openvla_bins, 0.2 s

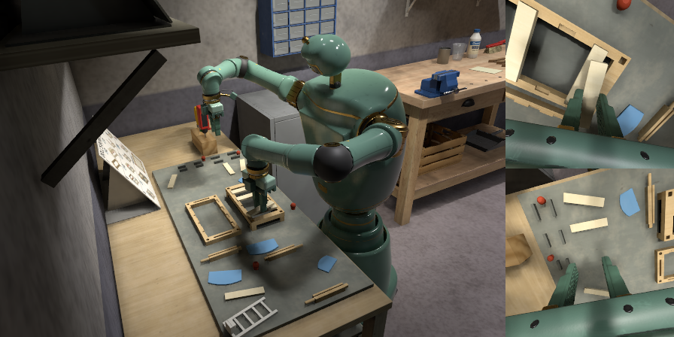R -147 -151 1458, 7 87 48, 41 42 -81, 36. L 25 122 1188, 7 87 48, 63 34 -70, 21. Base. Camera 763, -7 -87 -48

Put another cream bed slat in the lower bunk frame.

128 128 128 128 128 128 83 121 114 160 131 160 145 0 128 128 128
